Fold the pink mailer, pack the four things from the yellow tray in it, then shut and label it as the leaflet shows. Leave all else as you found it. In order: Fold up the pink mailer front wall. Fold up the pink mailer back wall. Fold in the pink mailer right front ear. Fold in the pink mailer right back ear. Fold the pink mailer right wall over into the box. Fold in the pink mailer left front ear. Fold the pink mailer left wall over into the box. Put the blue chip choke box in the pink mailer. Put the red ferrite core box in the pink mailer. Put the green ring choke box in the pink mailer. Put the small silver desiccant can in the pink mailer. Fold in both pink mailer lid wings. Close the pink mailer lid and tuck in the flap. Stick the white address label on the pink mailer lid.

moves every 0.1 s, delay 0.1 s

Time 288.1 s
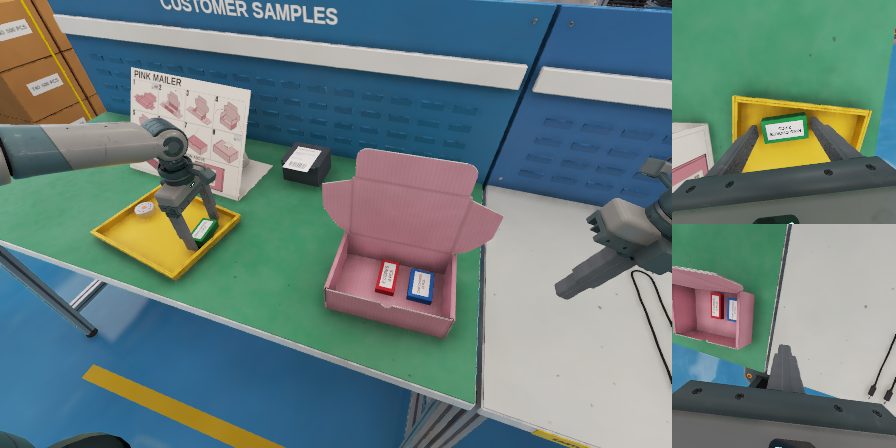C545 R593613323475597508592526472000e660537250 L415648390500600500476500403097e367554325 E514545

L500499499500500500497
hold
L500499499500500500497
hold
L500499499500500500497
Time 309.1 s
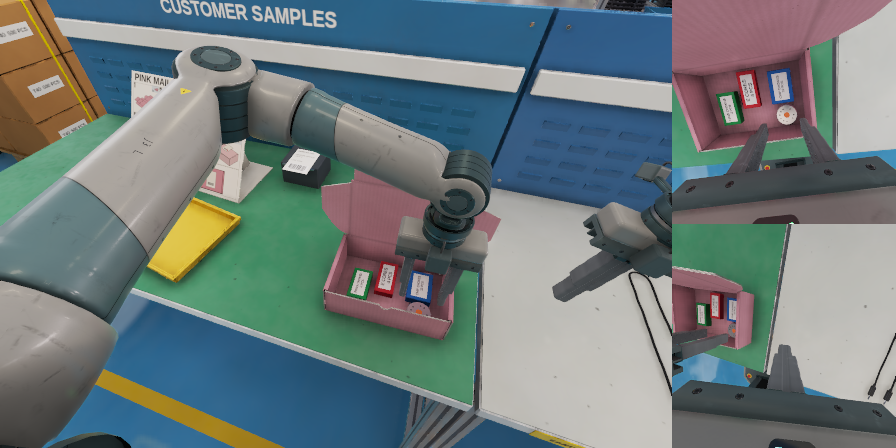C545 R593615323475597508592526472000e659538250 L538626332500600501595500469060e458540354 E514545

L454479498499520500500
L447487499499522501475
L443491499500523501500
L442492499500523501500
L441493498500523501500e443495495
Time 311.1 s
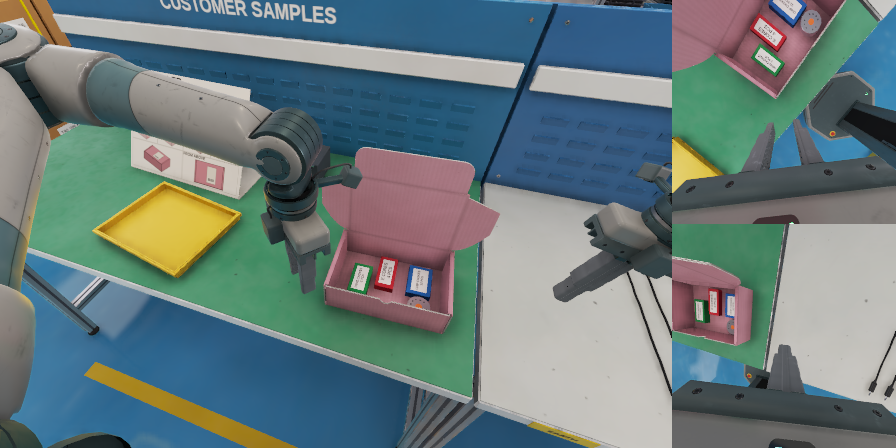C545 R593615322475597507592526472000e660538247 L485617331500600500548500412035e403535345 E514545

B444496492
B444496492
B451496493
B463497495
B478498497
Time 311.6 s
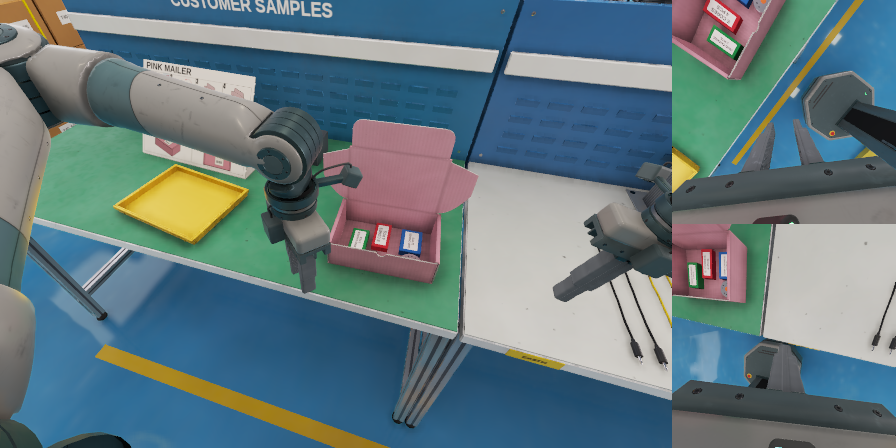C545 R594615324475597508592526472000e660538252 L485616333500600501547501412035e403536349 E514545

hold
hold
hold
hold
hold
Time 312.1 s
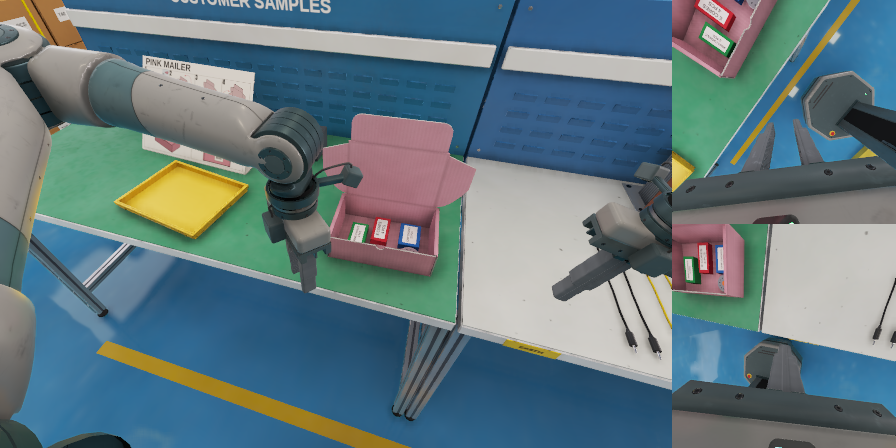C545 R593615323475597507592526472000e660538249 L485617332500600500548500412035e403535346 E514545

hold
hold
hold
hold
hold
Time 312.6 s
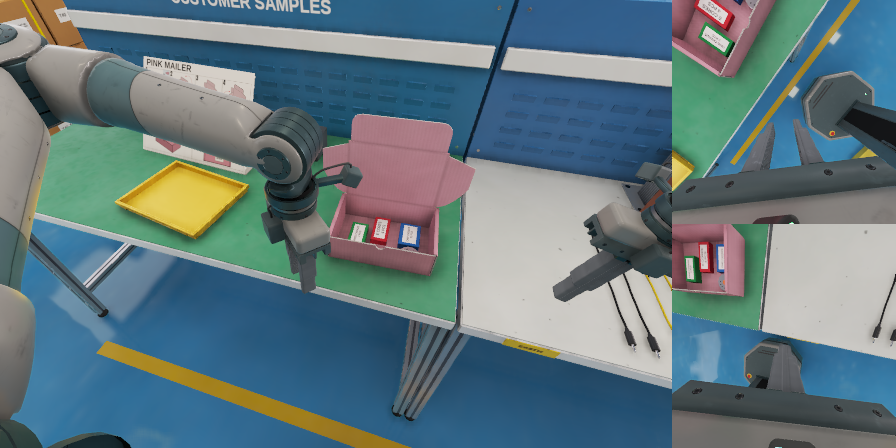C545 R593615323475597508592526472000e660538250 L485616332500600500548500412035e403535347 E514545

hold
R496496510498507500534 L498496515500503496500
R494493521496514500500 L496493532500507492500
R491491530495520500500 L494489551501510488500
R490491533494521500500 L492488559501513486500
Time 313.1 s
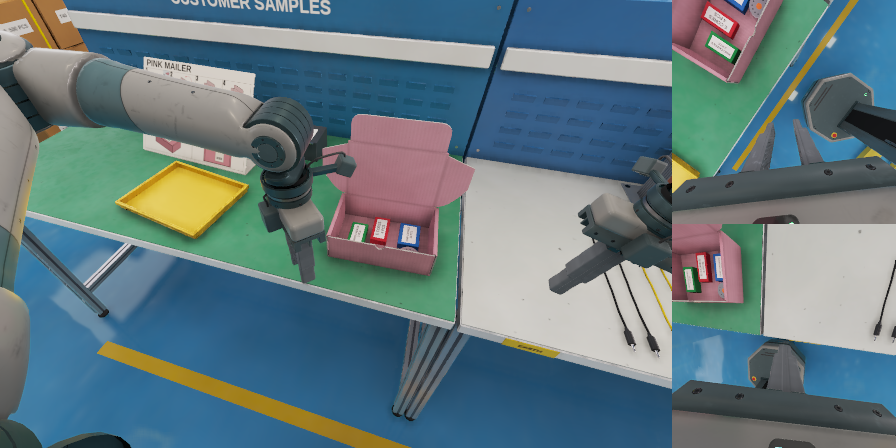C545 R592614329476597507588525459015e658536256 L485614341507600500542497409035e395537344 E514545

R491491532494522500500 L493487563501514485500
R492491532495522500500e483489532 L493486564502514485500e472513486
R492491531495522501500e483489531 L494486565502513484500e480511488
R492491532495521501500 L494486565502513484500
R492490532495521501500 L494486565502514484500
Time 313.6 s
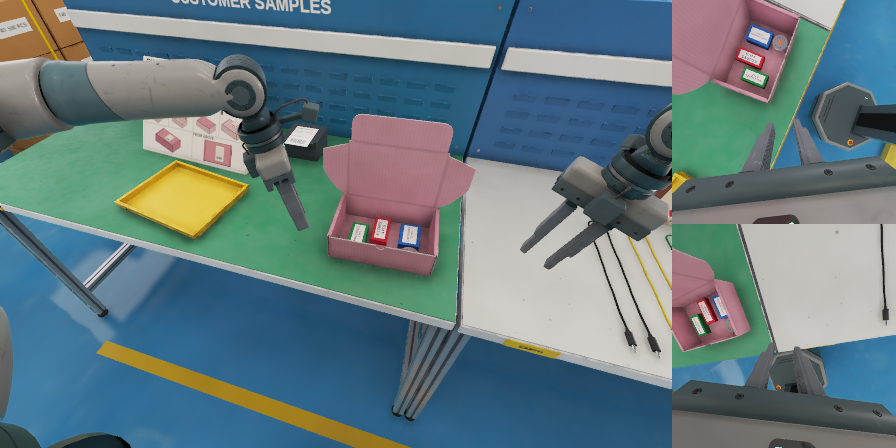C545 R589610343477597506569520431034e651532269 L482609369529596497521490403035e384543338 E514545

R492491532495521500500 L493486564502514485500
R492491532495522500500 L494486564502514485500
R492491531494522500500 L495486563502514485500
R492491531494521500500 L501488563502514484500e532515519
R492491531495521500500 L509491561502513484500e544513524
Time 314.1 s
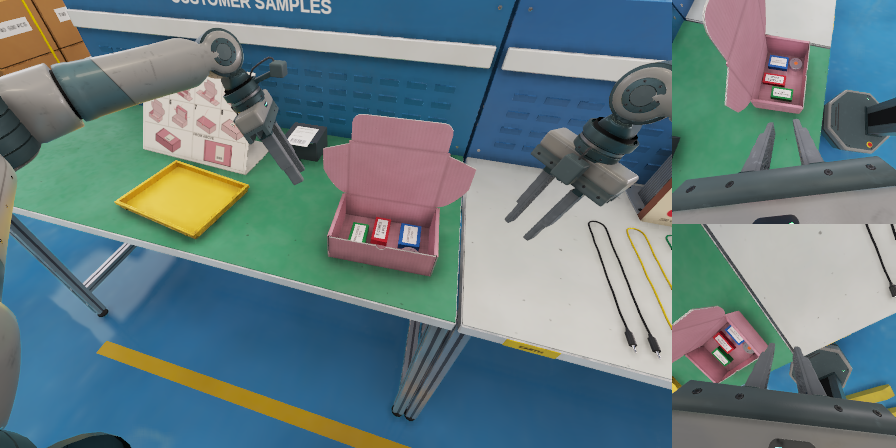C545 R585607357479598504544513411034e643529281 L480603397549587489498489401035e389549341 E514545

R493491531495520500500 L516495556502512486500
R493491530495520501500 L521497549502511487500
R494492529495520501500e474494526 L523504534502509491500
R494492530495521501500e473496526 L523511519501506494500
R495493531495521500500 L517511506
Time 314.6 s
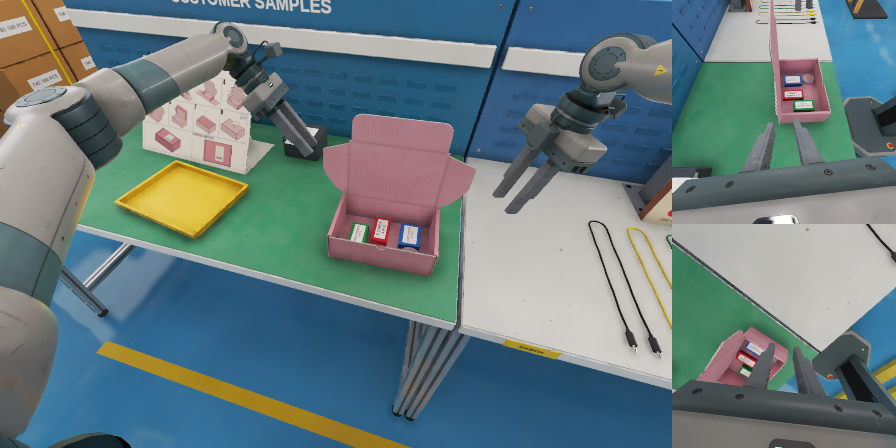C545 R582603370479598502514505401034e632526291 L488604416561577482481492402035e410555350 E514545

R496494532495521500500 L509506500
R498497532495521500500
R500498533495522500500
R501499533495522500500
R501500532495521500500
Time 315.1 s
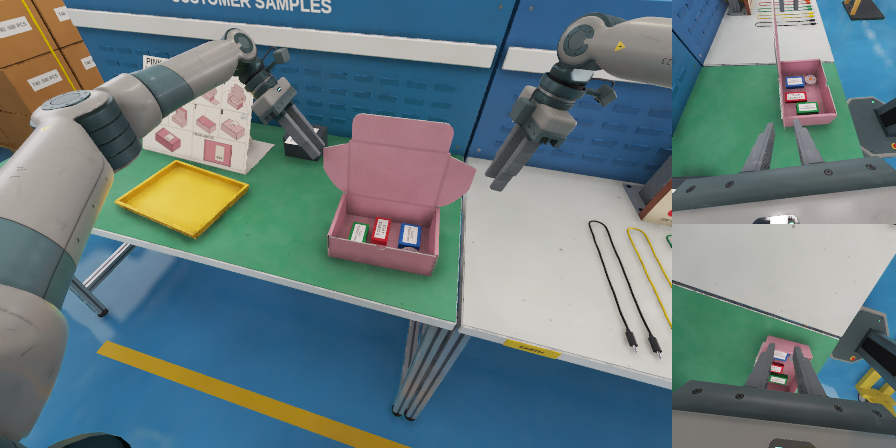C545 R582602385479598500482497402034e620528303 L490606417562576482480493402035e413556351 E514545

R496505526496516500500
R491510518498510500500
R491511509
R495506503501502499500
hold
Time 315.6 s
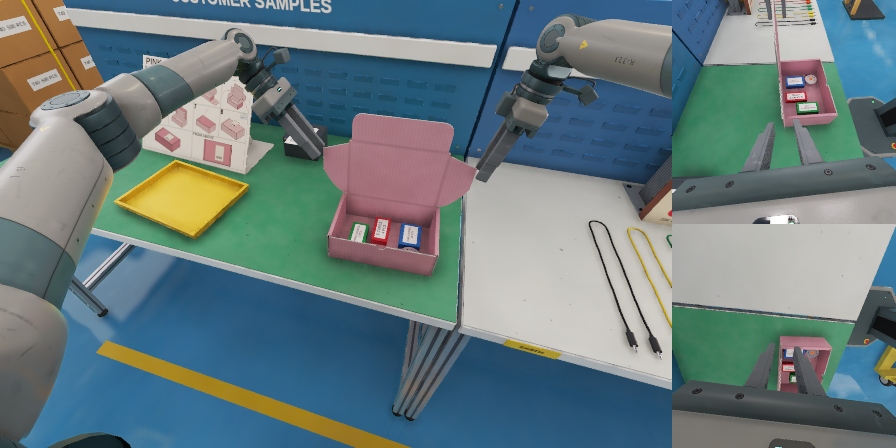C545 R579605393479598500467493406034e612531309 L490606417562576482480493402035e413556351 E514545

hold
R500499498500500500500
hold
hold
hold
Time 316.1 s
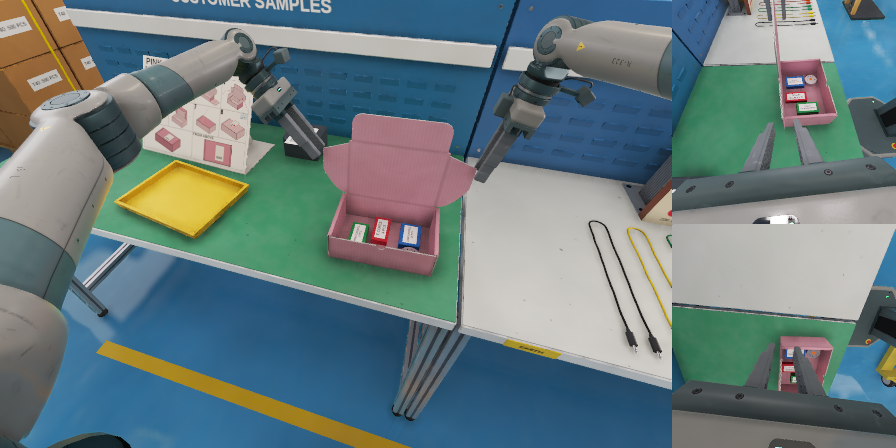C545 R579605393479598500467493406034e611531309 L490606417562576482480493402035e413556351 E514545

hold
hold
L502498497
R501498498
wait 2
R500499498
hold
R498501498501499500500 L501501498501499500500
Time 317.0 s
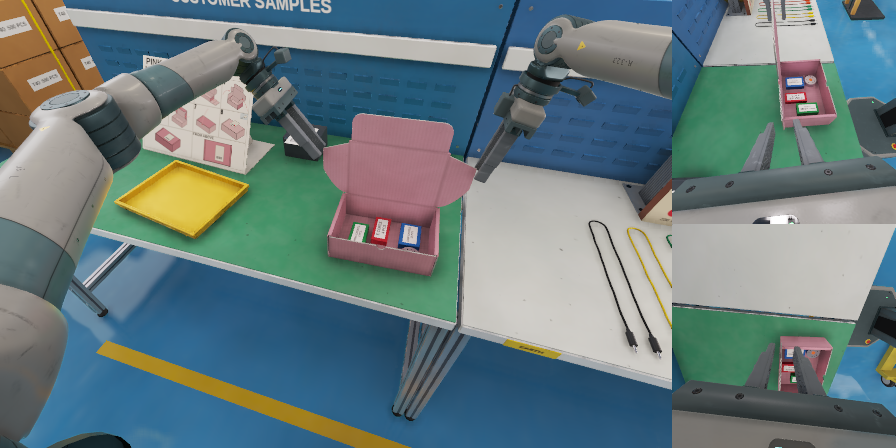C545 R579605393479598500467493406034e612531309 L490605416562576482480493402035e413556351 E514545

R495506499502497500500 L505505495502499500500
R491510500503496500500 L508510494503499499500
R489513500 L511513493
R488514501 L512513495
R489513501 L512512496
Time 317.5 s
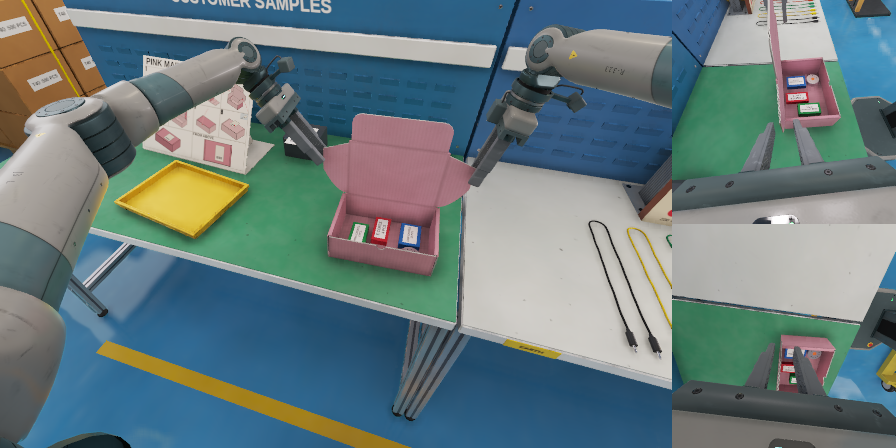C545 R576609394479598502471496405034e612533310 L494610415563576484481496402035e410559350 E514545

R490511501500500500466 L511511496500500500466
R493508500 L508508496
R496505499 L505504497
hold
R497503497500502500500 L503502497500497501500
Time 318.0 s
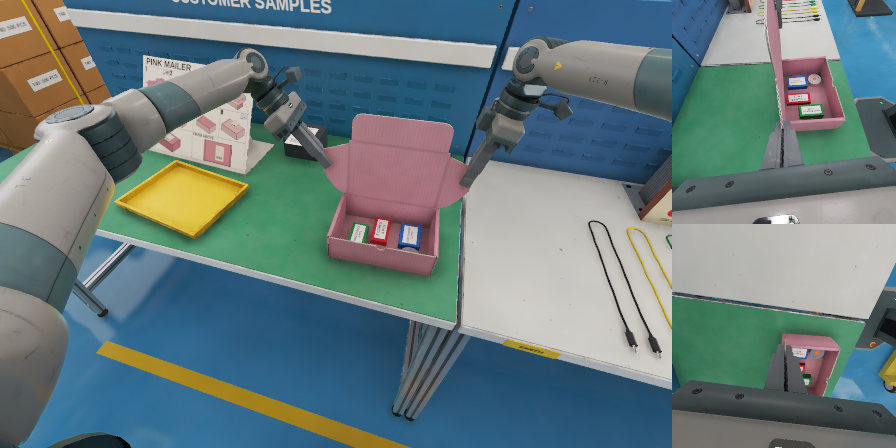C545 R573612395479598502470496405002e610535311 L496613415563576485481496402002e412561351 E514545

R496503495500510500500e501496499 L503502495500490501500e485498495
R495503492500517499500 L502502491501483501500e469497489
R493503490500522499500 L502502489501478501500e463495486
R492503489500523499500 L502502487501477501500e465492486
R492503490500524499500 L503502488500477501500e472491488
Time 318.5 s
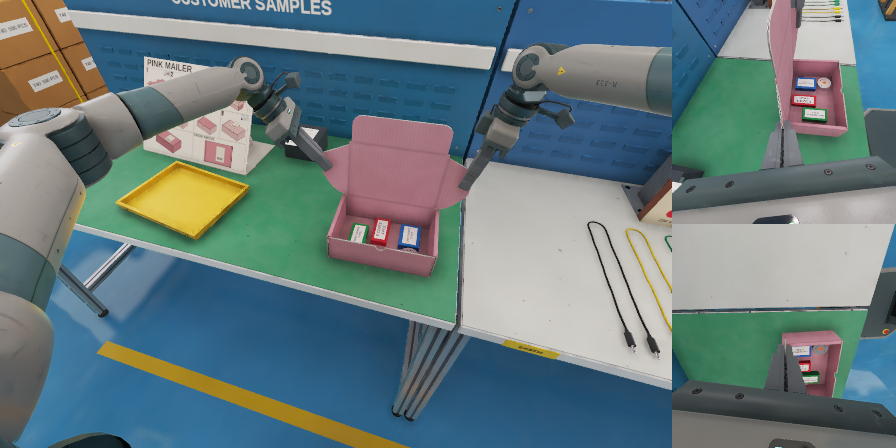C545 R572613393482598508449498414002e614530308 L496613412564577501505497400002e399559346 E514545

R492503491500524499500 L504502488500477501500
R491503491500524499500 L504502488500477501500
R491503492500524499500 L505502488500477501500
R491503492500524500500 L505502488500478501500
R490503493500524500500 L506502488499478501500
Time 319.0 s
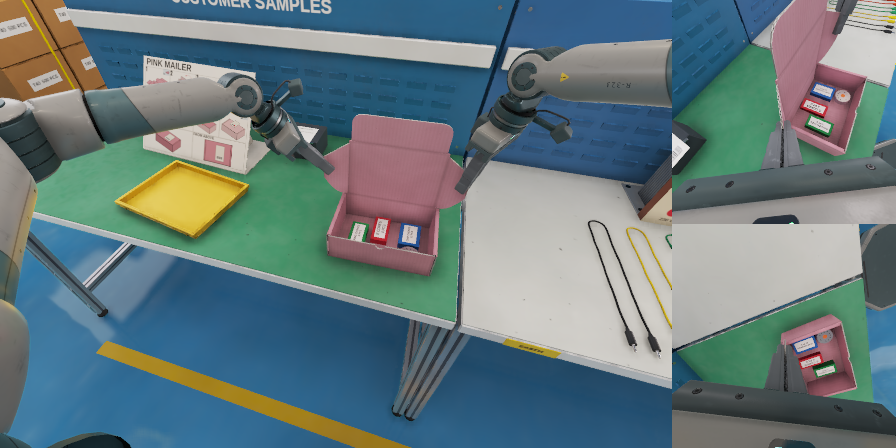C545 R570612390486598515424499435002e615524306 L497612409560577523537499407002e390554342 E514545

R490503493500524500500 L506502488499478501500
R490503494500524500500 L507502489499478501500
R490503494500524500500 L507502489499478501500
R490503495500524500500e490497506 L508502490499478501500
R490503495500524500500e489498506 L508502490499478501500
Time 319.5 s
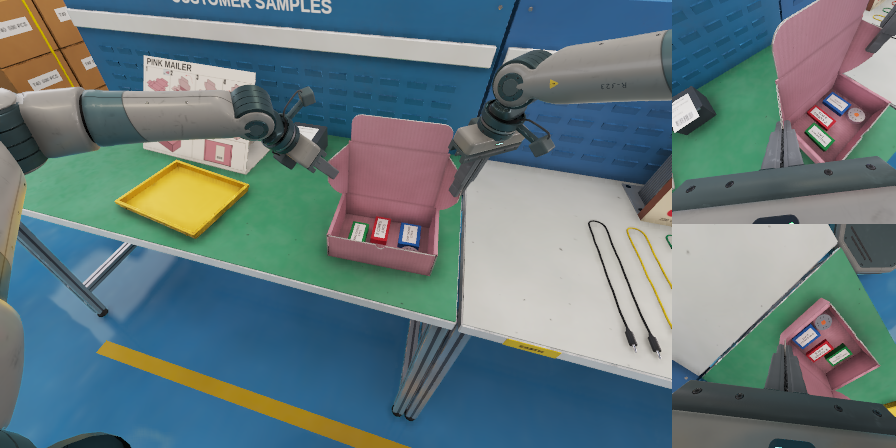C545 R566612387493598520405500469002e612516305 L499613404547576545569500427002e390550342 E514545

R491503495501523500500e489498506 L508503491500479500500
R491504494503522499500e491498504 L508504490502480499500
R491505493505521499500e495500503 L507505489504480499500
R491506493507521499500e498504503 L507506489506480498500
R491506493508520500500e497504504 L507506489506481497500
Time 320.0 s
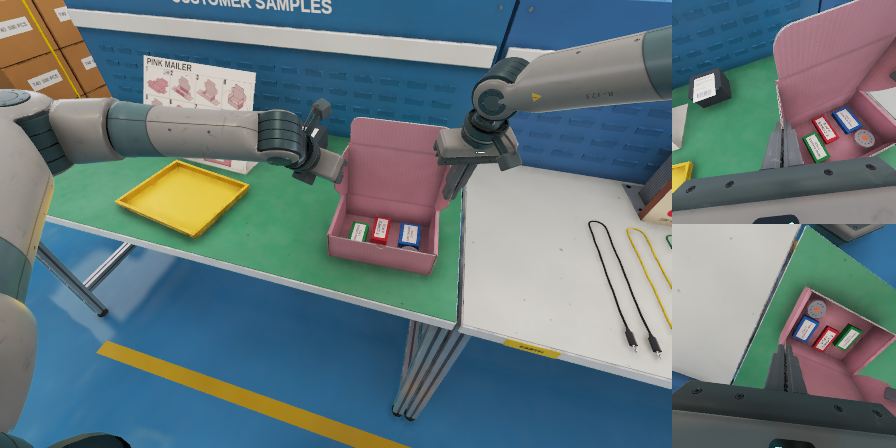C545 R561613385502596528400502501002e609514305 L502614401532571562588502453002e398554346 E514545

R492507493509519500500e496503504 L507507489507482496500
R493508492510517500500e497506504 L506508489508484496500
R494509492513515499500e498510505 L505509489511486495500
R494511491515513499500e499512505 L503511489513488494500
R494513490517511498500e501519507 L502512488515490493500
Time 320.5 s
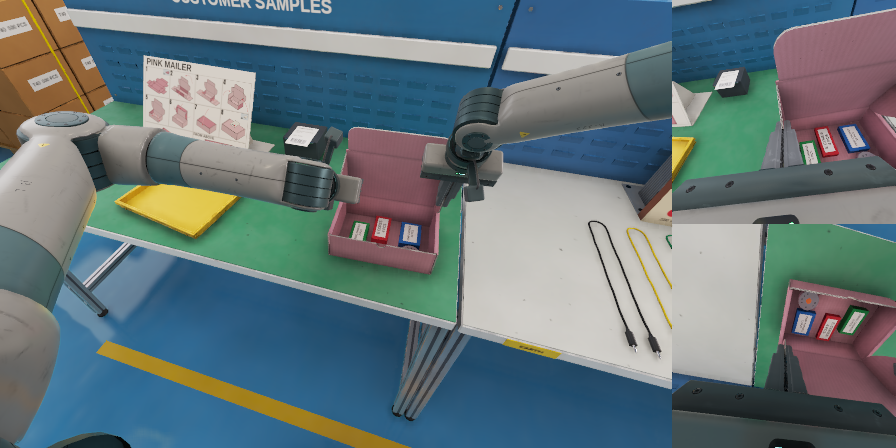C545 R558616382511589544403500526002e609515306 L504616396520557580597500476002e407565349 E514545

R495514489518509497500e502526509 L500513488516492493500
R496515489519505496500e502530510 L499515488518495493500
R498516489520502495500e499530511 L498515489519498494500
R499516490519501495500e494530512 L497515490519499495500
R499515491518500494500e491529513 L497515492519501496500
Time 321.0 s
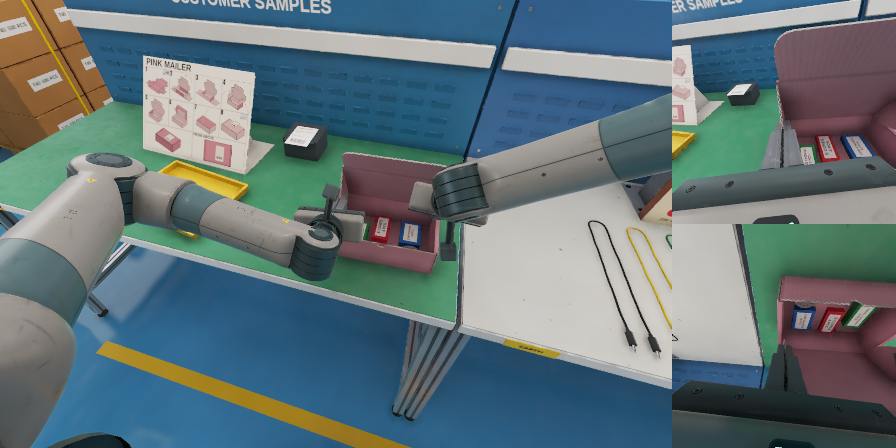C545 R556622378519571568405496531002e609526310 L504622392519530593598496481002e411581347 E514545

R500514493517498493500 L496514493518502497500
R501512494513496493510 L496512495516504499500
R502507496507496494500 L496507496510504502500
R500500494502496496500 L498503497505504503500e496499499
R498492487 L499500498501502502500
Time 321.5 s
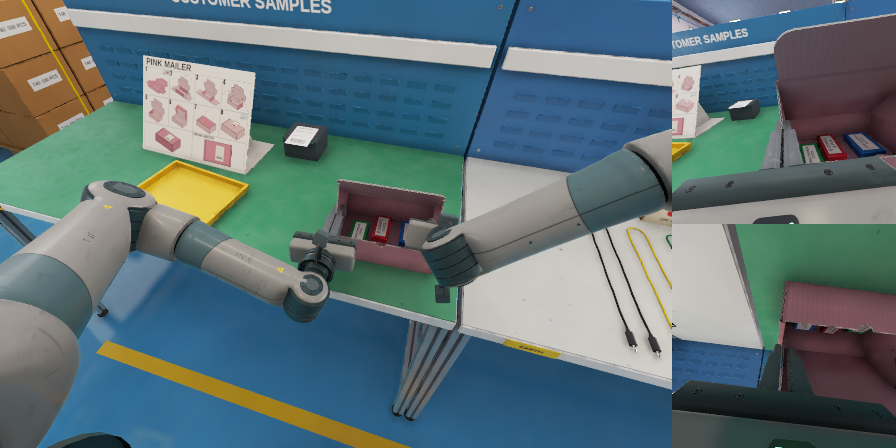C545 R556627376521556580404499527012e607535313 L502627390524510596597499476002e410589343 E514545

R495486477500499499500e498490499
R493481469e497487499
R491478465e496486499
R492479467e496488499
R498482472498498499500
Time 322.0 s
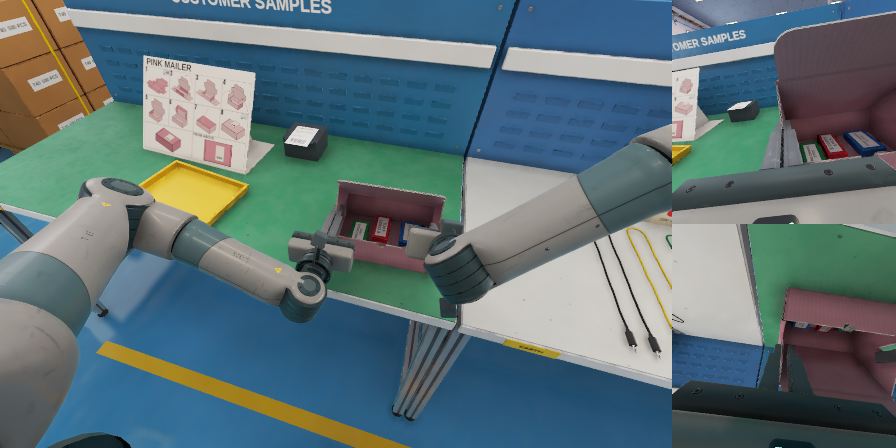C545 R553619364521556580403500525012e606530312 L502627390525510596597500475002e409588344 E514545

R511486479495493497500e524486483
R524488485492488495500e549490468
R531489488489484494500e567495454
R531487493488482493500e566495449
R525483500488481493500e555490450
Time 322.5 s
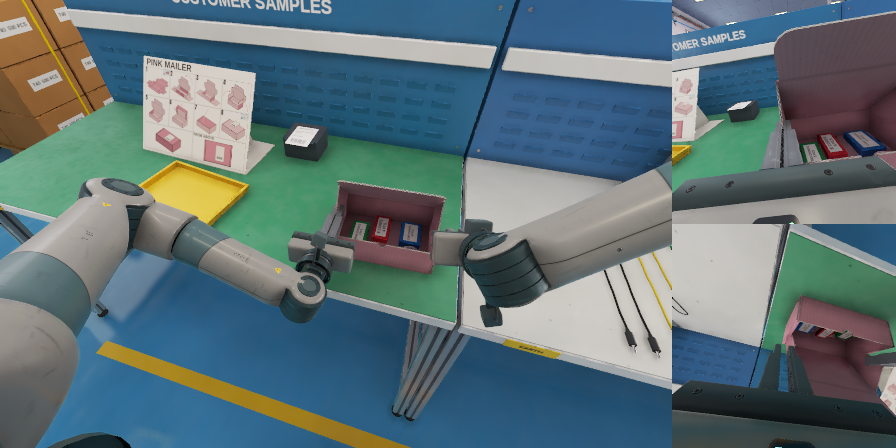C545 R561614358512564576401509508012e625525299 L502627390525510596597500475002e409588344 E514545

R517480507488481493500e539486458
R509476516488481493500e522477468
R503474522488481493500e508472479
R500472526488481493500e499473487
R499471527488481493500e492472493
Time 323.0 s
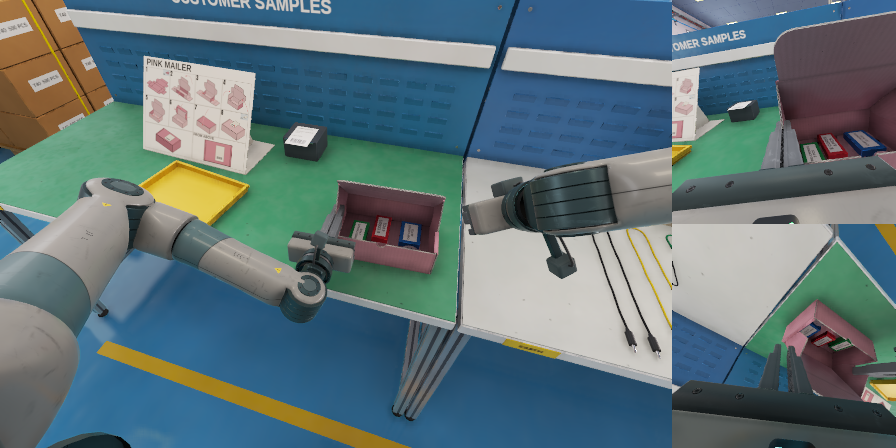C545 R566605365499576564404518478012e634516286 L502627390525510596597500475002e409588344 E514545

R498471527488481493500
R497471527488481493500
R495472526488482493500
R492475523488482493540
R485480520488481493540
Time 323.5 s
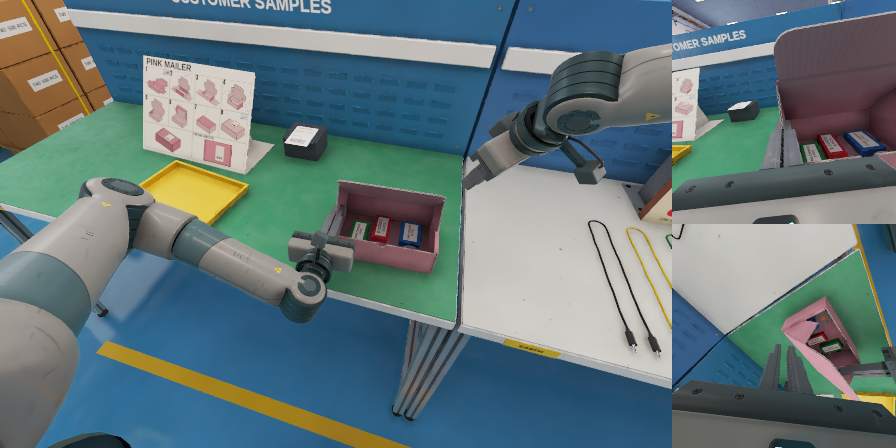C545 R565593377493587548416521449033e626504287 L502627390525510596597500475002e409588344 E514545

R478487516488481493540
R470493512488481494533
R465496509488481493500
R462498507488481493500
R461499507489481493500
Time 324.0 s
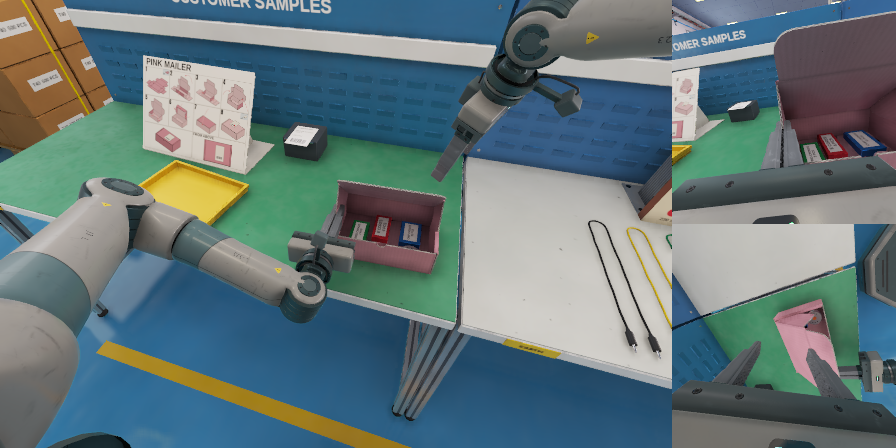C545 R553589383491595529436517425085e613506299 L502627390525510596597500475002e409588344 E514545

R461499507489481493500
R461499507489481493500e448512532
R461499507488482493500e443513531
R462500506488482493500e440515529
R463502504489482494500
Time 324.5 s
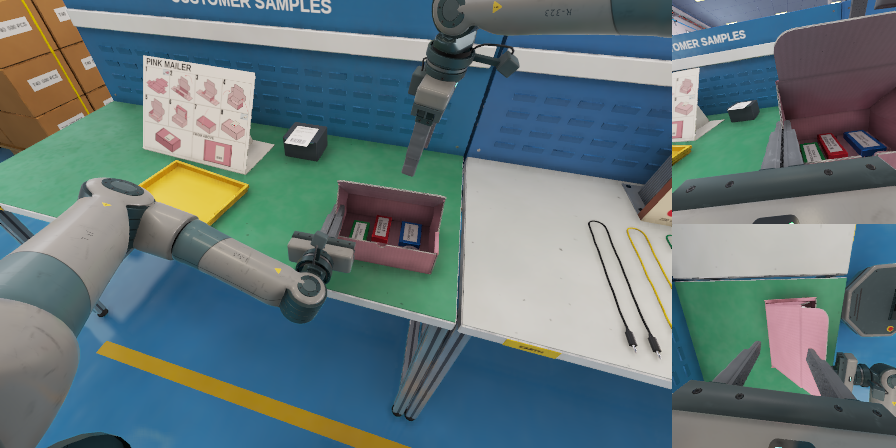C545 R536590386496600509461507408085e591511312 L502627390525510596597500475002e410588344 E514545

R468505499491485495500
R477511491494490496500
R487513486
R496510488
hold
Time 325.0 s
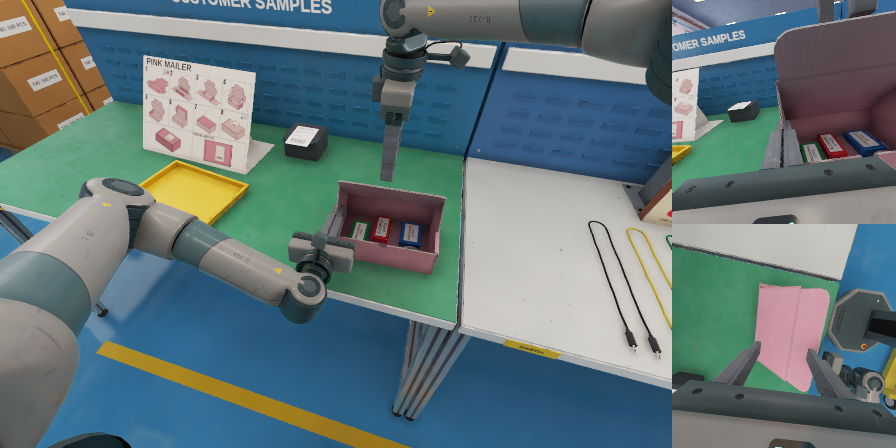C545 R527594384501600500475500403085e579515317 L503627390525510596597500475002e410588344 E514545

hold
hold
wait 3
R501499500
hold
hold
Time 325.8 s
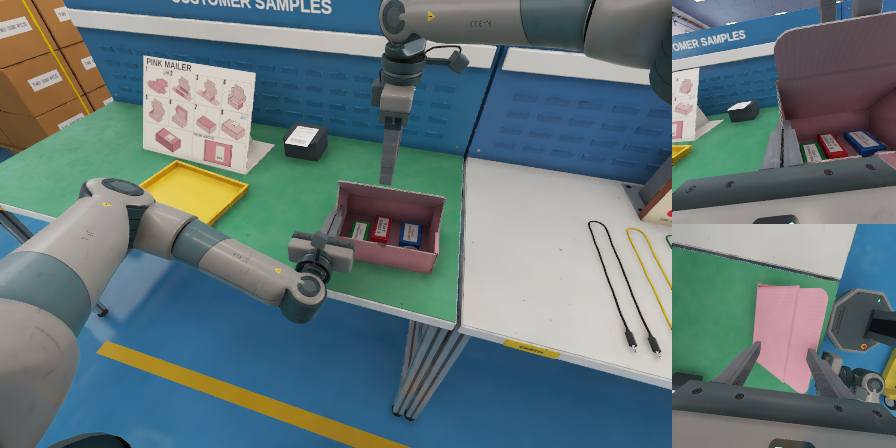C545 R527594384500600500475500403085e579515317 L502627390525510596597500475002e410588344 E514545

hold
R502503497
R503507495500501500500
R502511490
R499513486
R497517484
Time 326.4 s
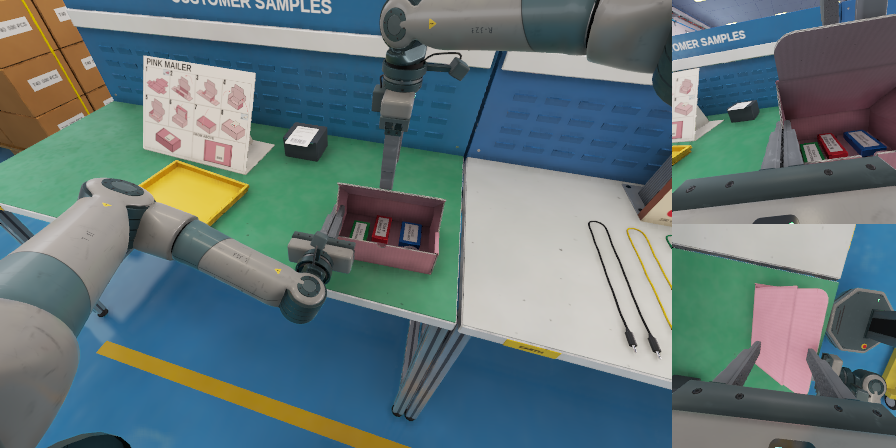C545 R527597381500600500474500403085e581516317 L502627390525510596597500474002e410588344 E514545

R497521484
R498524486
R499526489
R500526494
R501526497 L500498501
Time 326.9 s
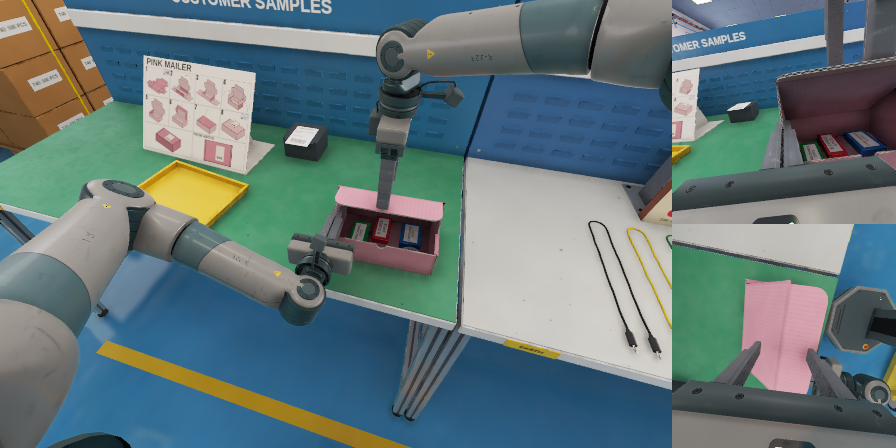C545 R526607377500600500474500404085e584519317 L502627390526509596597500474002e409588343 E514545

R502525502
R503524506
R505522511
R505520514
R506516516
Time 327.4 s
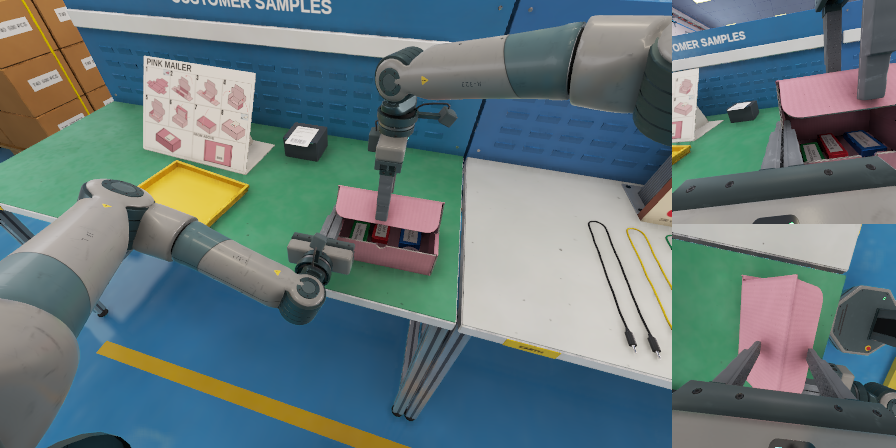C545 R527616381500600499474499403085e582526320 L502627390526510596597500474002e409588344 E514545

R506513517
R506509517
R506507516
R505504512
R503501506
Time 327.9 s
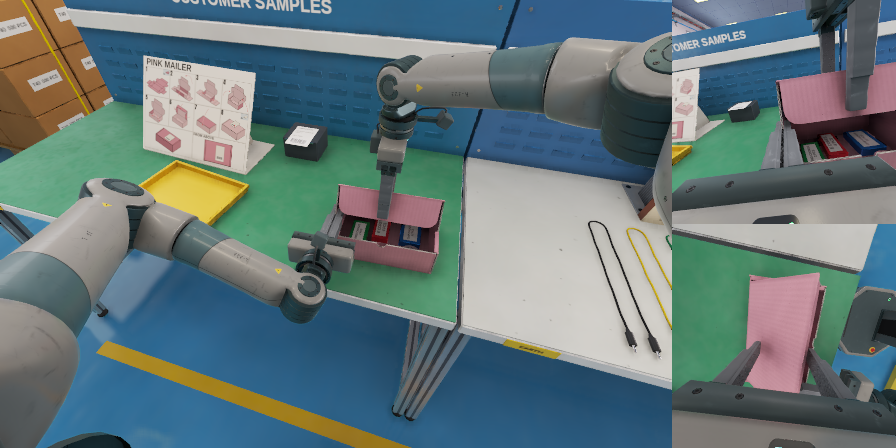C545 R528620387500600499474499403085e579532322 L502627390525510596597500475002e410588344 E514545

R500498496e500495498
R498495487
R496491481
R496489479 L500499498500500499511
R497491485501500500500
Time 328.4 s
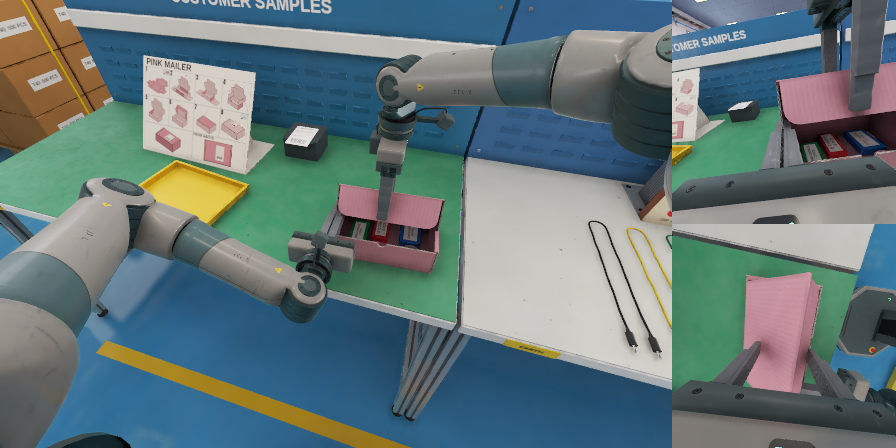C545 R527618383500600499474499403085e581527320 L502627390525510596597500475010e410588344 E514545

R499494491
L501499498
L501499497
L499498490498500501500
L496498482497500501500
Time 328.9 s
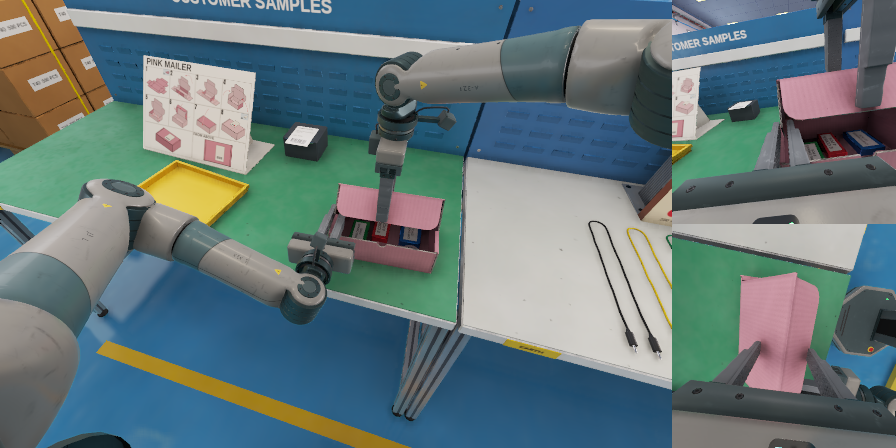C545 R527616381500600500474500403085e582525320 L502627389525510596597500475013e409588343 E514545

L493498474496501501500e494499498
L492499472495501501500
L490501484493500502500
L491504499491500503487
L494506510492500502500
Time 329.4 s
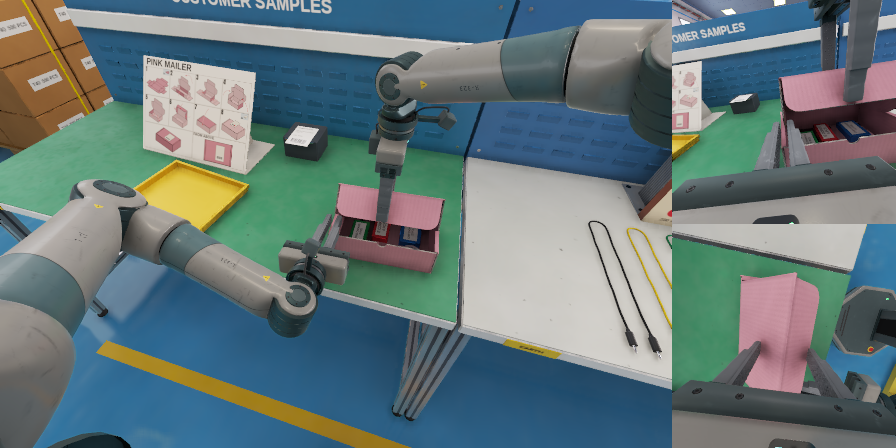C545 R527616381500600500474500403085e582525320 L498627382525520595597500475000e406587343 E514545

L498507512
L501508508498500501500
R501501500 L501509503
R501504501 L501510500e503503500
R502509502 L501509499e503503500
